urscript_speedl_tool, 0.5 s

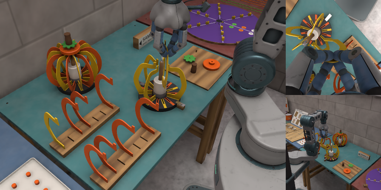R 77 467 695, 0 100 -1, -63 0 -78, 5, tips 0 -11 156, 11 0 157, 0 12 157, -12 0 156. Base. Camera 748, 0 69 73, 100 -1 0

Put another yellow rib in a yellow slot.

speedl(in_tool([-0.005, -0.037, 0.120, 0.01, -0.01, -0.19]), a=5)
rq_move(255)
set_thumb([0.000, 0.000, 0.000])
set_index([0.000, 0.000, 0.000])
set_middle([0.000, 0.000, 0.000])
set_ring([0.000, 0.000, 0.000])
set_base([0.000, 0.000, 0.000])
